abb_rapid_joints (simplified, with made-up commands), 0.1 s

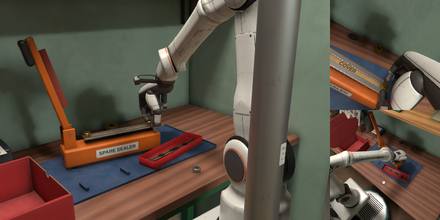R joints 14 2 122 -4 19 -6, 603 -113 97, 3 -1 -100, 97 -23 3, 11, tips 24 43 155, 25 89 156, 9 61 105, -14 57 94, -31 55 84. Torso joints 459. Camera -309 541 507, 75 -59 -30, -62 -78 -1
MoveAbsJ [14.1,1.9,122.4,-3.8,19.3,-6.5], v10, fine, tool0;
g_MoveTo 11.1;
Set_thumb [24.2,42.8,154.7];
Set_index [24.7,89.1,156.4];
Set_middle [8.9,61.4,105.4];
Set_ring [-14.0,56.9,93.9];
Set_little [-30.6,55.1,84.2];
Set_torso [459.5];

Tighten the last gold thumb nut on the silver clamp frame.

MoveAbsJ [14.2,1.8,122.6,-3.3,19.1,-6.8], v20, fine, tool0;
g_MoveTo 11.0;
Set_thumb [23.9,42.8,154.8];
Set_index [24.3,88.9,155.8];
Set_middle [8.8,61.5,105.6];
Set_ring [-14.0,56.9,94.0];
Set_little [-30.4,55.1,84.2];
